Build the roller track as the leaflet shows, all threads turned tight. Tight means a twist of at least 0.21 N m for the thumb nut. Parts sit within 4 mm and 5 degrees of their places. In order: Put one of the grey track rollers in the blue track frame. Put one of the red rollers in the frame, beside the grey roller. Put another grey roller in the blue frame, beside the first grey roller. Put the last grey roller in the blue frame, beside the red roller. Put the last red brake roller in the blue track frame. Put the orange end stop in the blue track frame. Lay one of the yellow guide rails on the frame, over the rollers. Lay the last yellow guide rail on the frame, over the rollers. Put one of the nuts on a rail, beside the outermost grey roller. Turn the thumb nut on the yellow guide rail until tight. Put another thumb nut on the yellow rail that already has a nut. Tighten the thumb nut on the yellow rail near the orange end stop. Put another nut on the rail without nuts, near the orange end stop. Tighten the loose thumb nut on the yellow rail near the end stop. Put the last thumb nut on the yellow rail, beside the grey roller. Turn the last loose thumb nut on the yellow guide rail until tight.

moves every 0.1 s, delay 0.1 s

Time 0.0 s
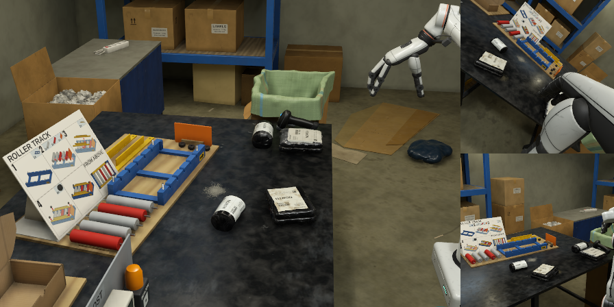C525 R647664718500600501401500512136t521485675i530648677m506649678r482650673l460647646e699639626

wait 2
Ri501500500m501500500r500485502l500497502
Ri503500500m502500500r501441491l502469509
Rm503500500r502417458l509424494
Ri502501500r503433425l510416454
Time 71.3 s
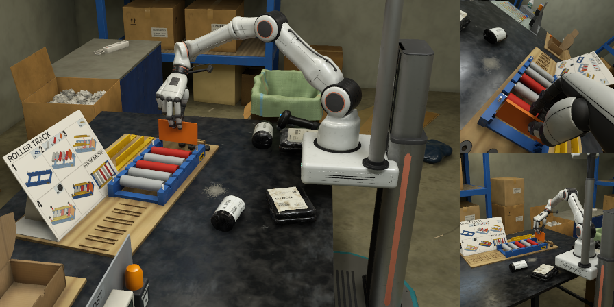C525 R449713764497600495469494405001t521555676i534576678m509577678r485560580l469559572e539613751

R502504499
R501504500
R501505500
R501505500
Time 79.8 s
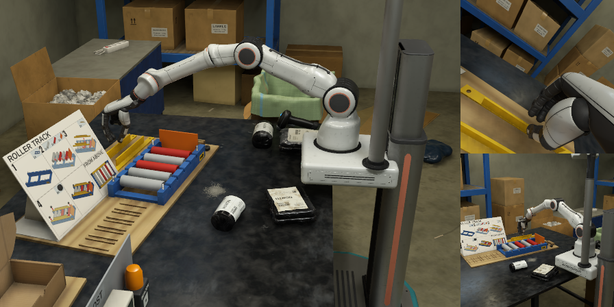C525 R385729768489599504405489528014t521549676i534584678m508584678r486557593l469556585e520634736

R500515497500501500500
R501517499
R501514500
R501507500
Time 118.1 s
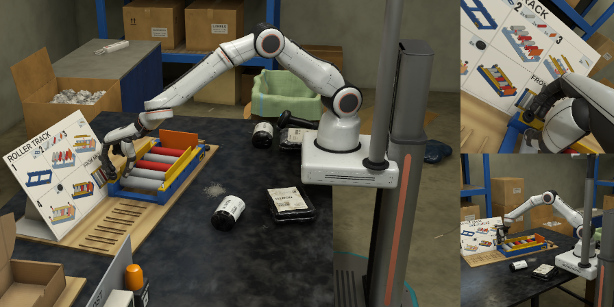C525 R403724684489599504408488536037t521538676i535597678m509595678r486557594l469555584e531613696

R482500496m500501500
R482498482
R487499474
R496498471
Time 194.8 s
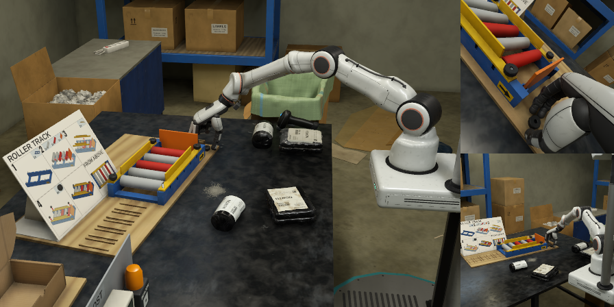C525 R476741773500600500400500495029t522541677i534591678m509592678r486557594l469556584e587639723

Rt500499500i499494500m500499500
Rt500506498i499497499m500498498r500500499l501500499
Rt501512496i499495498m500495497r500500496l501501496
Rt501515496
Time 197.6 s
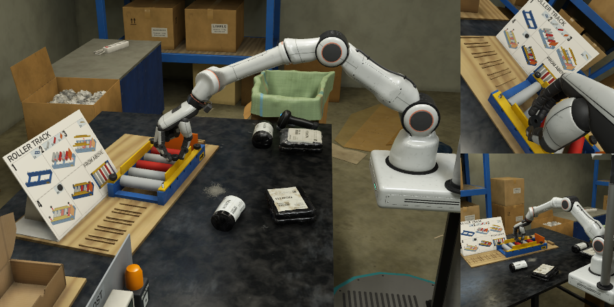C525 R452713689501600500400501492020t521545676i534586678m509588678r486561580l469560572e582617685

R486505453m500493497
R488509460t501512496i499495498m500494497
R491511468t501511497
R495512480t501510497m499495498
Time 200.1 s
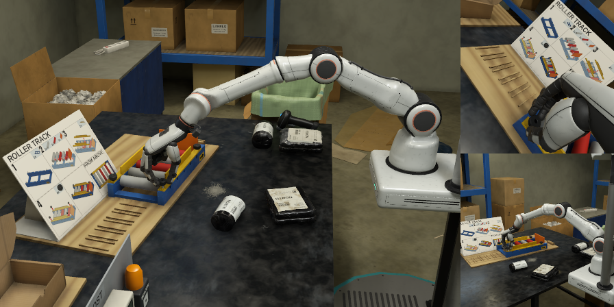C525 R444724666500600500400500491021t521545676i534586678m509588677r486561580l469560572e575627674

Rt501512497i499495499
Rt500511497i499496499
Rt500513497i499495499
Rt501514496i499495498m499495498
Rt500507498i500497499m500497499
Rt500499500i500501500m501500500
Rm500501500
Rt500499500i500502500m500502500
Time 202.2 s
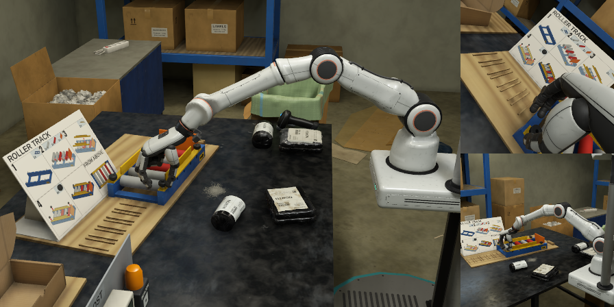C525 R439724662492600499401492491044t522529678i534595678m509595678r486557592l470557583e575628672

R480499514t498512498
R491498522t496508498
R503498524t494504499
R514499518t495498500
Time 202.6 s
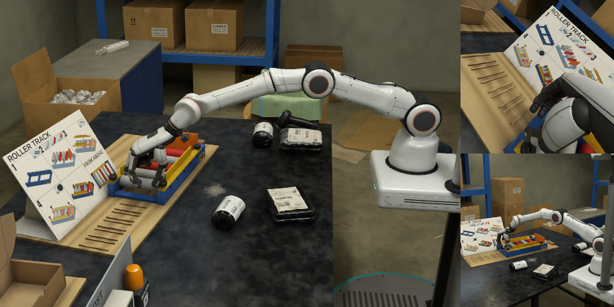C525 R431724665492600500401492492030t524544675i534595678m509595678r486557594l469556584e570639674

R522499511t497496501
R524499499t499494501
R522500488t502491502
R512501479t505490502
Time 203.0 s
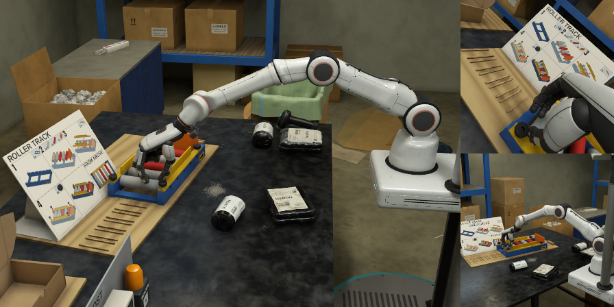C525 R438724670490600500401490491028t516546675i534595678m509595678r486557594l469556584e575628676

R500501475t508493502
R488501479t511499501
R479500488t509506500
R476499500t505510499
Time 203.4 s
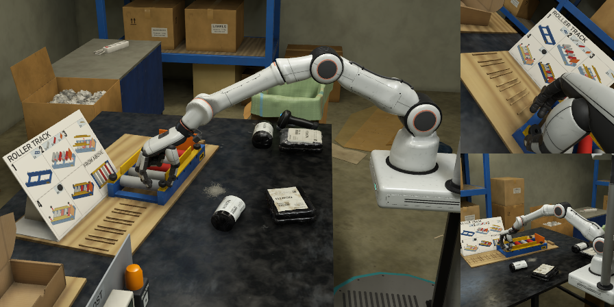C525 R439724662491600500401491491046t520528678i534595678m509595678r486557594l469556584e575628673

R480498512t501511499
R490498520t497509499
R502498524t494505499
R513499520t492500500
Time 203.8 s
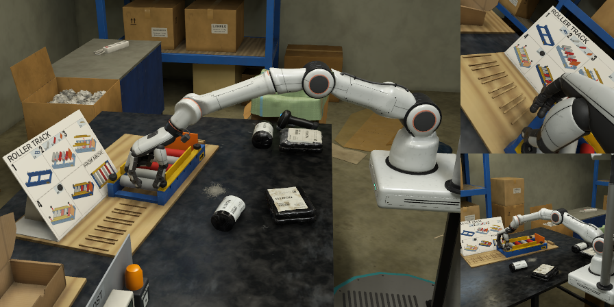C525 R431724665492600500401492492032t529541676i534595678m509595678r486557594l469556584e570639674

R522500512t493495501
R525501500t495490502
R523501488t499487502
R513502479t502487502
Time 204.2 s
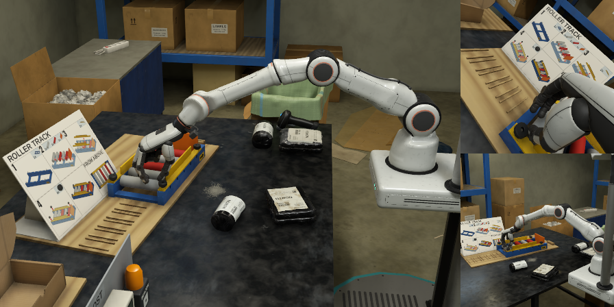C525 R438724671490600500401490492027t517547675i534595678m509595678r486557594l469556584e575628676

R500502475t507490502
R488501480t509497501
R479499488t509504500
R477499500t506509499
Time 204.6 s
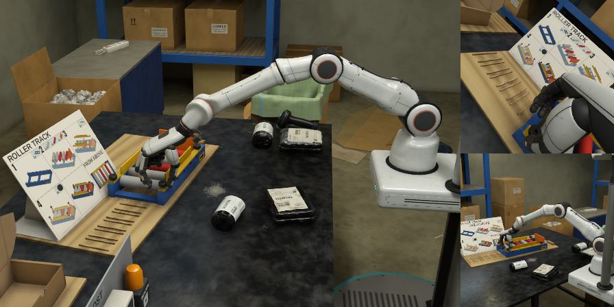C525 R439725662491600500401491491047t519527678i534595678m509595678r486557594l469556584e575628673

R480499512t501512499
R489498521t497511499
R501498525t493507499
R513499520t491501500
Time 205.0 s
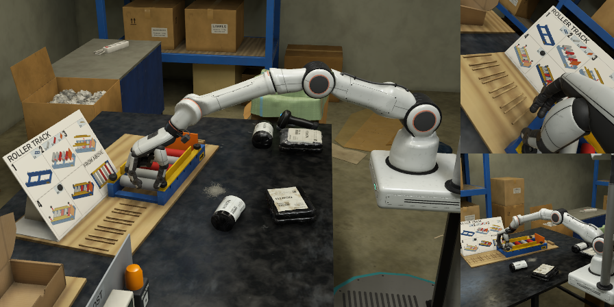C525 R431725664492600500401492492034t530540676i534595678m509595678r486557594l469556584e570639673

R522500512t492496501
R525500500t494491502
R523500488t498488502
R513501479t502488502
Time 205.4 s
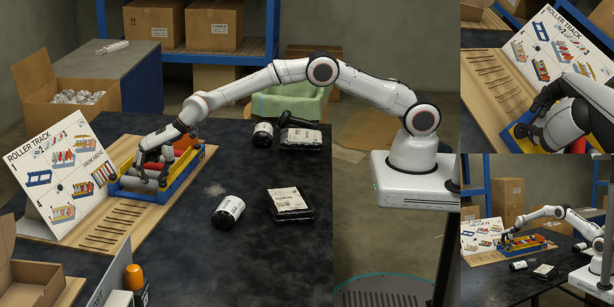C525 R438724671490600500401490492027t517547675i534595678m509595678r486557594l469556584e574629676

R501502475t507490502
R489502479t510496501
R479502488t511504500
R476500500t507509499
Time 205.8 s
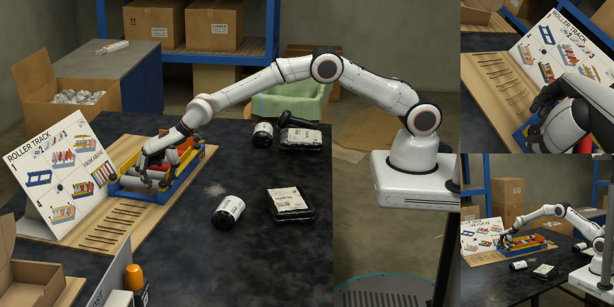C525 R439725662491600500401491491047t518527678i534595678m509595678r486557594l469556584e575628673

R480499512t501513499
R490498520t497511499
R501498525t493508499
R507498520t492501499
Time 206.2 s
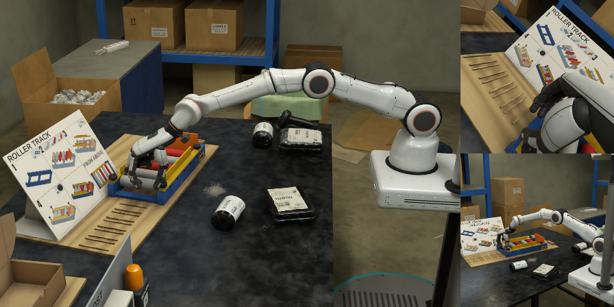C525 R431725664492600500401492492033t529540677i534595678m509595678r486557594l469556584e570639673

R506499511t493496500
R503500502t495494501
Rt497495501
Rt499495501
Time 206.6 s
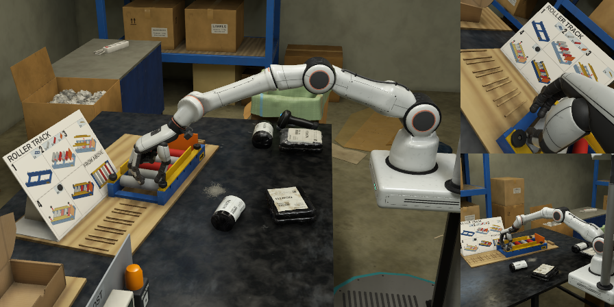C525 R433725670491600499401491491032t520542676i534595678m509595678r486557594l469556584e571636676

Rt500495501
R503499500t501495501
R513499501
R523499500t502495501
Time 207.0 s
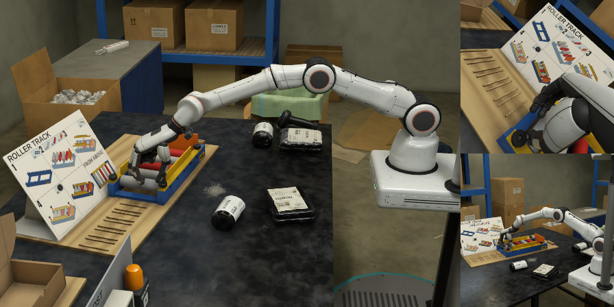C525 R434725670491600500401491491034t518540676i534595678m509595678r486557594l469556584e571636676

R524499493t504494501
R519500483t506494501
R508500477t507497501
R500499478t507500501
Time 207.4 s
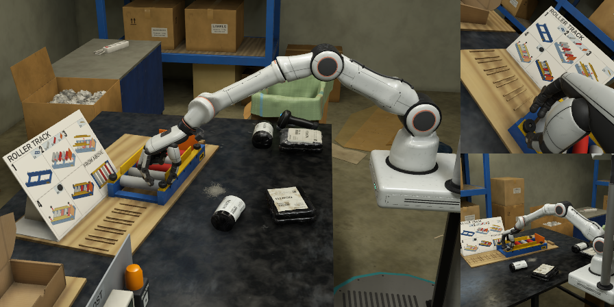C525 R442725666491600499401491491040t520533677i534595678m509595678r486557594l469556584e576625675

R505499489t503502500
R513499502t500503499
R510498521t498503499
R499498532t497503500
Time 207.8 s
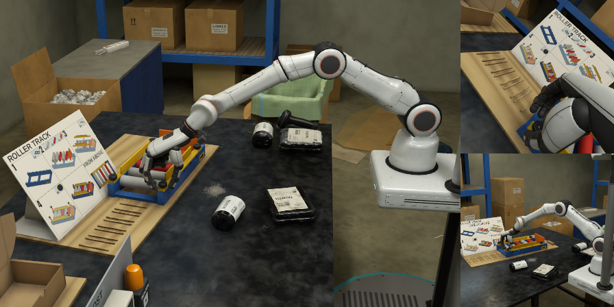C525 R444725663491600500401491491038t524536677i534595678m509595678r486557594l469556584e578623672

R485500526
R478500511t499501500
R490499496
R507498487
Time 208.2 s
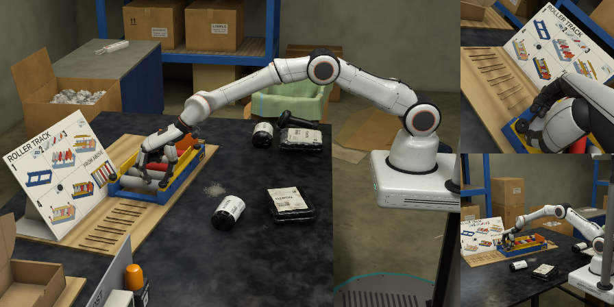C525 R438725671492600499401492491038t520536677i534595678m509595678r486557594l469556584e574629677

R511497480500500501500
R506498477t506502500
R496499477t508504500
R492499480t508508499
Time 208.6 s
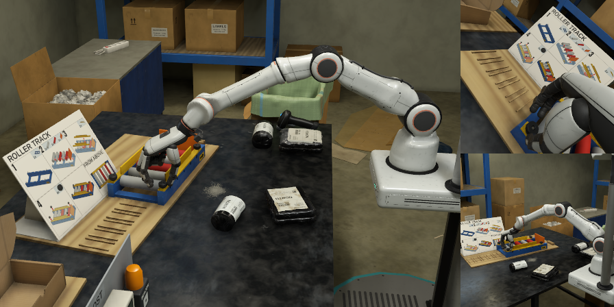C525 R441725664492600499401492491043t518531677i534595678m509595678r486557594l469556584e576626674

R504499490t505511498
R520498505t502509498
R517497524t498500500
R503498535
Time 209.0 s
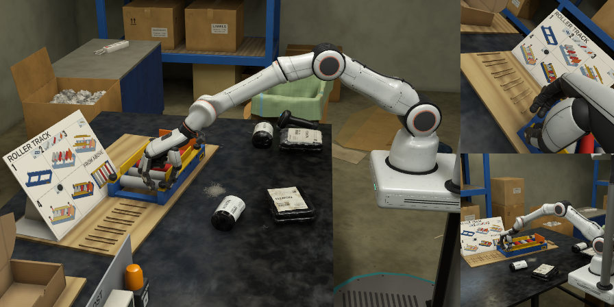C525 R444725662491600500401491491032t524541676i534595678m509595678r486557594l469556584e577624672

R486500528t497497501
R479500512
R490499495
R507498486
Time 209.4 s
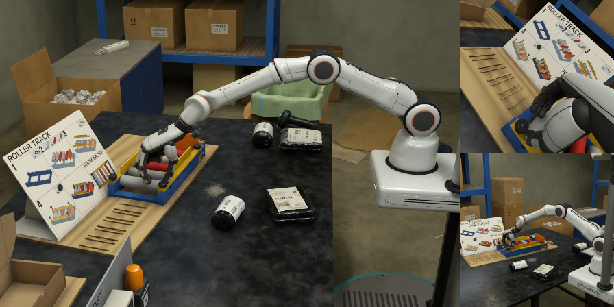C525 R438725671492600499401492491037t520537677i534595678m509595678r486557594l469556584e574629677

R511497481t503501500
R505498478t506501500
R496499477t507504499
R492499479t509508499
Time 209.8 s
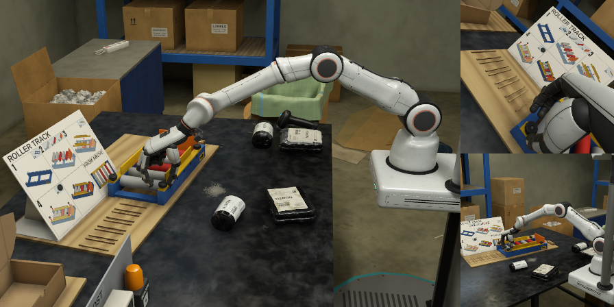C525 R441725665491600500401491491044t515530677i534595678m509595678r486557594l469556584e576626674

R504499488t509513499
R519498504t504511498
R517497524t499502500
R504498535t497498500
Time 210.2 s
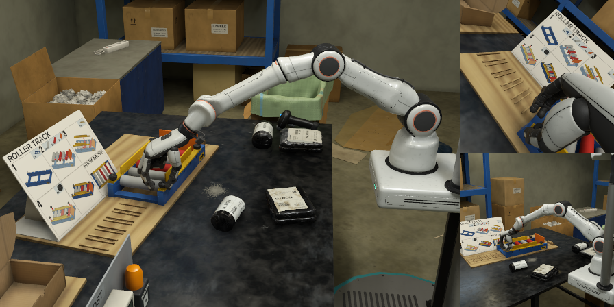C525 R444725662491600500401491491032t525541676i534595678m509595678r486557594l469556584e577624672

R487500528t497497501
R479500511t498498500
R490499495
R507498486
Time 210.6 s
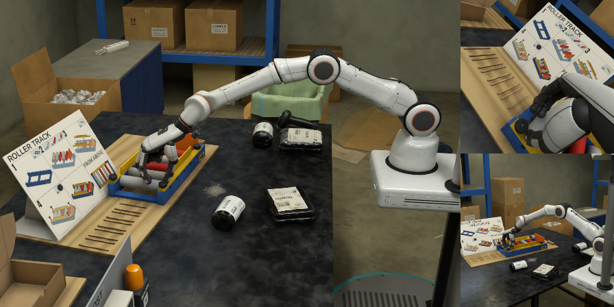C525 R438725671492600499401492491037t521537677i534595678m509595678r486557594l469556584e574629677

R511497480t502501500
R506498477t506500501
R497500476t509502501
R493501477t514504501
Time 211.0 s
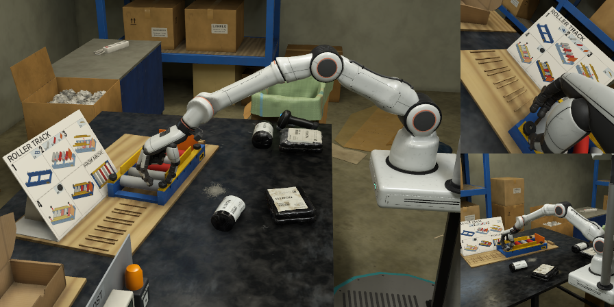C525 R440724666491600500401491491040t510534676i534595678m509595678r486557594l469556584e576626674

R505502484t519508500
R519503495t523515500
R516502515t521516498
R503499534t501503499
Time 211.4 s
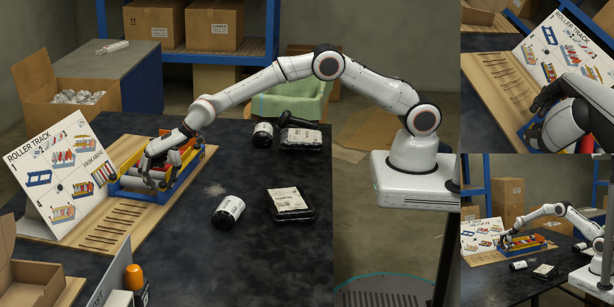C525 R444725662492600500401492490034t527539677i534595678m509595678r486557594l469556584e577624672

R487499529t494497500
R478500513t491496501
R484499503t493499500
R495498501
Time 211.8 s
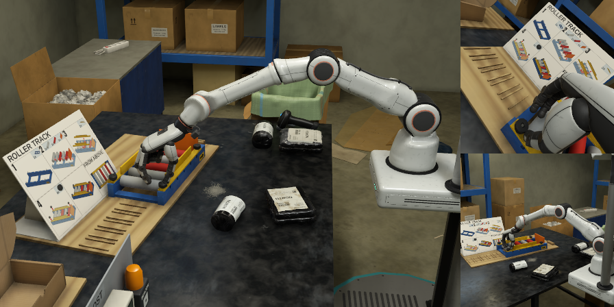C525 R438725672492600499401492491039t521535677i534595678m509595678r486557594l469556584e574629677

hold
Rt501501500
R502499499
R508499493t502500500
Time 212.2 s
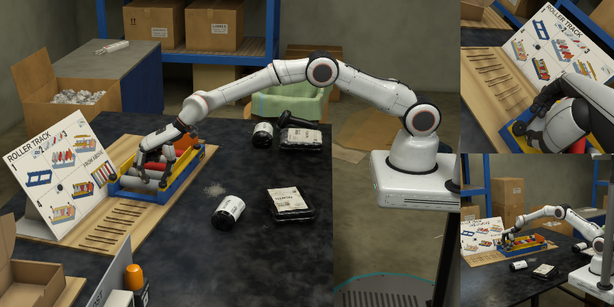C525 R437725672491600499401491491036t520538676i534595678m509595678r486557594l469556584e574631677

R513498486
R512498480
R505499477t506500501
R497501476t509500501
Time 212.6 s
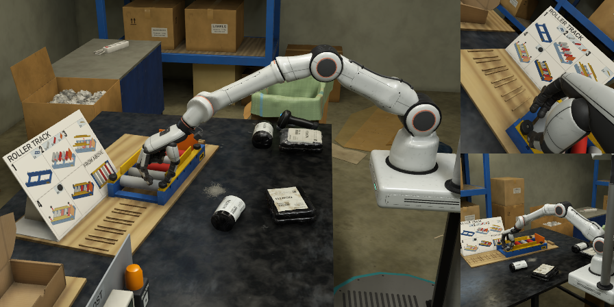C525 R441724667491600500401491491038t514535676i534595678m509595678r486557594l469556584e576626675

R493503479t512504501
R506503485t517509500
R520504496t522515500
R516503518t514513498
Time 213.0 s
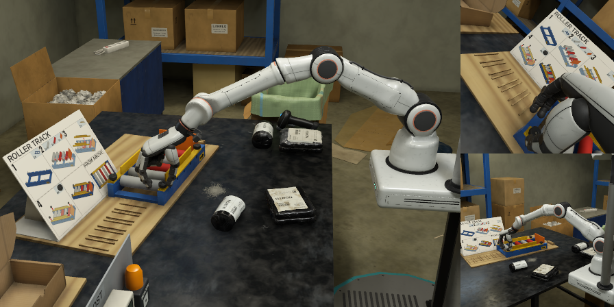C525 R442724661492600500401492490039t522535677i534595678m509595678r486557594l469556584e576627672

R503499536t499501500
R486498529t494497500
R478499513t493497500
R491499495
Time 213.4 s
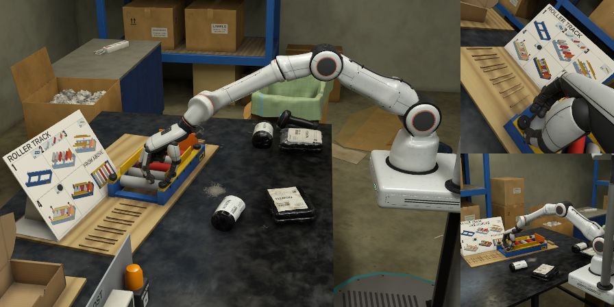C525 R440725671491600499401491491036t523538677i534595678m509595678r486557594l469556584e576626676

R507499486t499501500
R511498480
R506499478t505501501
R497500477t509502501
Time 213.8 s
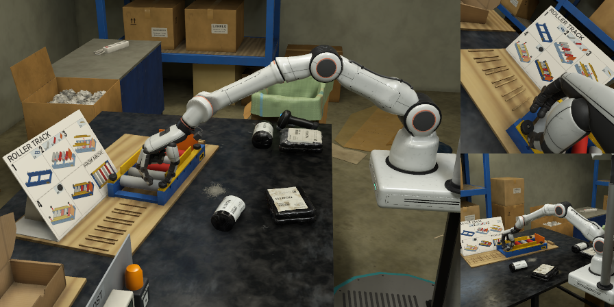C525 R441724667491600500401491491039t513535676i534595678m509595678r486557594l469556584e576626675

R493501478t512505500
R505502485t518510500
R519502496t522516499
R516501518t516516498
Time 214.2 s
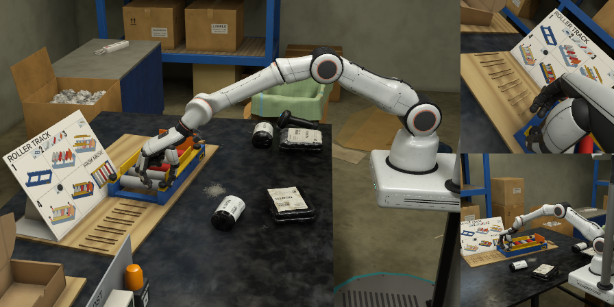C525 R442725661492600500401492490039t522535677i534595678m509595678r486557594l469556584e575627672

R503498535t499502500
R487499529t494497501
R479500512t491496500
R490499495t494498500
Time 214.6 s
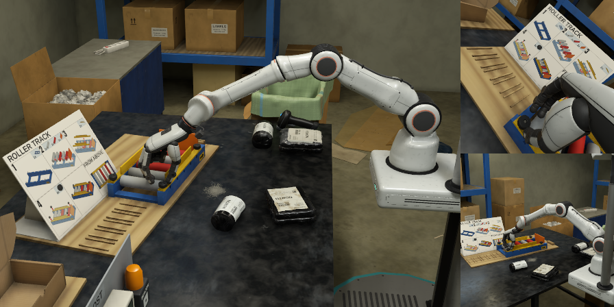C525 R440725671492600499401492491036t523538677i534595678m509595678r486557594l469556584e576626676

R506498486
R511497481
R506498479t505501500
R498500477t509502500
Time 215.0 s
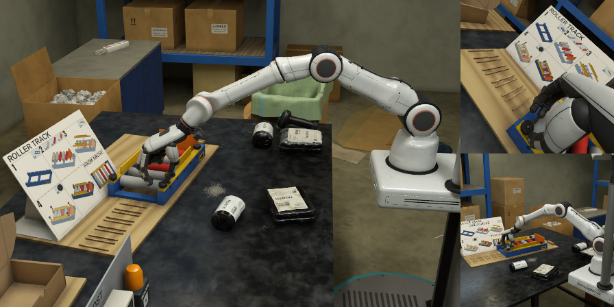C525 R441724667491600500401491491039t512535677i534595678m509595678r486557594l469556584e576627675

R493501480499500500500t512505500
R504503494499496499500t517510500
R518506509499492499500t521516499
R517505510499489499500t521516498
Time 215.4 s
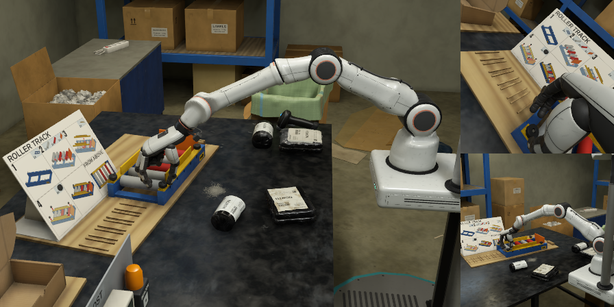C525 R441725664493600500401493486042t518532677i534595678m509595678r486557594l469556584e575628674

R507501506500487499500t508509498
R501498502500485498500t497499501
R501499501500485498500t492495502
R501498501500486498500
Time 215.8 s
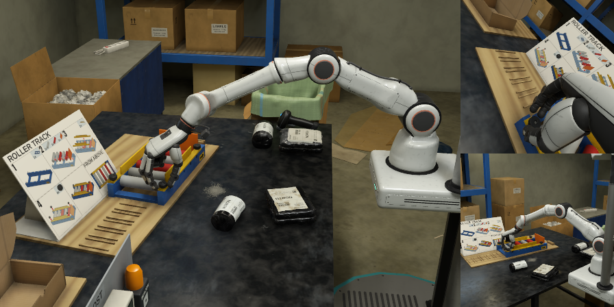C525 R444726666495600499406496466032t527542676i534595678m509595678r486557594l469556584e575628677

R501498500500486497500
R500499500500486497500t499499500
R500500501500487498500
R501499501500492499500
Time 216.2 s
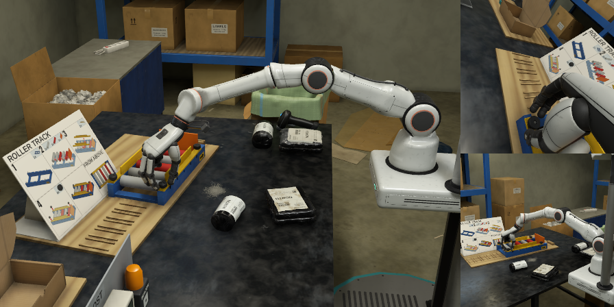C525 R444726666499600500416500446035t522538677i534595678m509595678r486557594l469556584e571637680

hold
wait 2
Rt500504500i500497500m500497500
R501499501t500506500i500495500m500495500
Ri500495500m500495500
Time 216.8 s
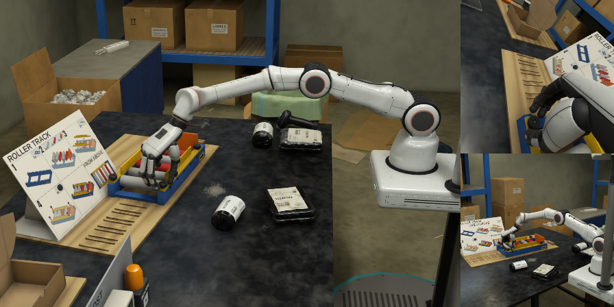C525 R444726666500600500418500443034t522539677i534594678m509594678r486557594l469556584e570641681

R502499501t499505500i500495500m500494500
Rt499500500i500495500m500494500
R501499500500501500500i500495500m500494500
R501499500500507500500t500506498i499498499m500497498l501500500
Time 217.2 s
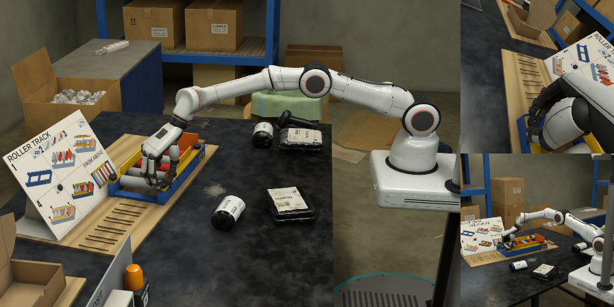C525 R444726667500600500418500443023t521543677i534588678m509588679r486557594l469556584e570641681

R502499501500515500500t502519495i499494498m499493496r500500496l501500498
R502499501500519500500t503530490i498490496m499488494l501501496
R501499501500520500500t504531490i498487496m499485494r500500496
R501499501501520500500t506527491i498489496m499486494r500500496l501501496
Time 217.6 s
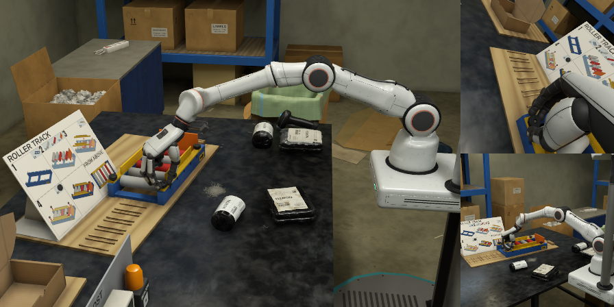C525 R444726666500600499409500458020t519546676i534586678m509588678r486557591l470556582e572635679

R501499501501519500500t508528490m499485493r500500496l501501497
R501499502501519501500t510530490i497489496m499483493r500500496l500501497
R501499502501520500500r500501496l500501497
R501498501501520500500t511529490r499501496l500501497
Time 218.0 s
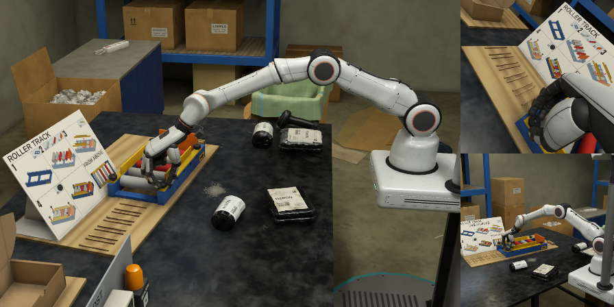C525 R444726666500600499401500486019t516546676i535585677m509588678r486557586l470557578e575628675

R501499502501519500500
R501499502501515500500t512529490r499501497l500501497
R501499503501510500500
R501499503501508499500t514530490i497489496r500502498l500501498
